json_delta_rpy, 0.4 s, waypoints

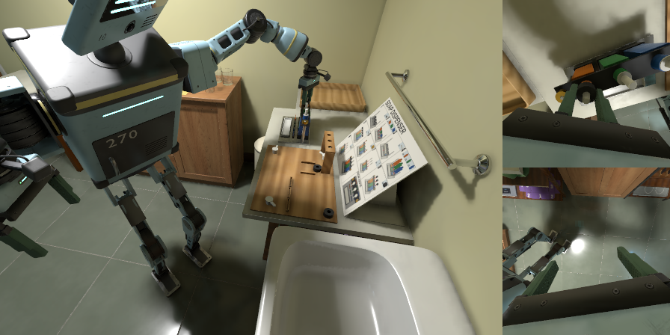R 363 -274 296, 10 12 -99, 75 -66 -1, 110. L 224 802 141, 0 0 -100, -2 -100 0, 33. Base. Camera 823 -210 657, -54 54 -64, 72 70 -1

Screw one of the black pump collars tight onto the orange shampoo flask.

{"right": {"position": {"x": 0.0, "y": 0.1, "z": 0.0}}, "left": {"position": {"x": -0.8, "y": 0.1, "z": -1.1}, "rotation": {"roll": 0.1, "pitch": 0.0, "yaw": -35.5}, "grip": 0.27}}
